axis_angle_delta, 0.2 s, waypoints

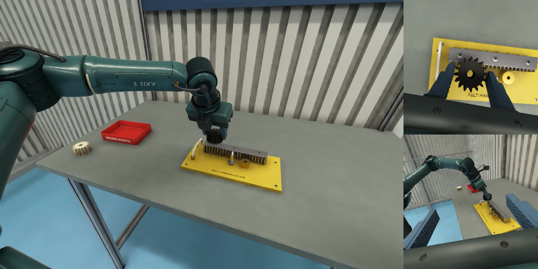R 367 -228 295, 28 96 -7, 96 -27 10, 110. L 557 140 113, 46 -6 -89, -12 -99 0, 50. Base. Camera 114 29 382, 81 28 -52, 32 -95 0

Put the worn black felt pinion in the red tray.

right position: 0.0 0.0 0.0
left position: 2.1 15.5 0.0; rotation: 0.02 0.01 1.00 11.1; gripper: 4.9
base: 0.0 0.0 0.0
